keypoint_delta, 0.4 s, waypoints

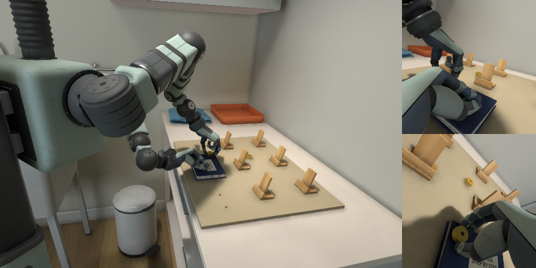R 53 426 848, 0 100 0, 99 0 -14, 18, tips 8 23 104, 20 56 106, 5 51 104, -8 36 46. L 33 415 723, 87 46 -15, -28 24 -93, 0, tips 11 -33 104, 18 -40 105, 3 -41 105, -10 -41 101. Base. Camera 472, 2 38 92, 100 -4 0

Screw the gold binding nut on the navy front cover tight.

R500501503482499503516499499t504493500i500507499m500513500r500498506 L500506500500501499500501499t500497499i500498500m500501500r499499501 B500500500
